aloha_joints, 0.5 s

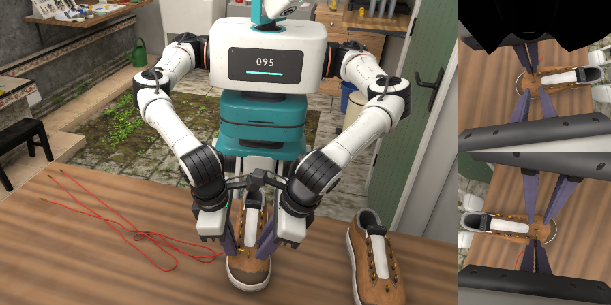R joints 90 6 -97 44 -69 86 -53, 564 -34 81, -17 20 -96, 98 1 -18, 5. L joints 94 11 -105 49 -57 79 126, 567 35 95, -16 -32 -94, -99 -1 17, 24. Torso joints 319. Base. Camera 1118 31 695, -83 -11 -54, -14 99 1
[1.647, 0.189, -1.825, 0.857, -0.995, 1.386, 2.199, 0.19, 1.577, 0.106, -1.695, 0.771, -1.208, 1.504, -0.916, 0.04, 0.319, 0.000, 0.000, 0.000]

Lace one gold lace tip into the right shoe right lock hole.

[1.637, 0.161, -1.829, 0.833, -0.999, 1.387, 2.195, 0.08, 1.554, 0.081, -1.693, 0.733, -1.210, 1.492, -0.947, 0.05, 0.319, 0.000, 0.000, 0.000]
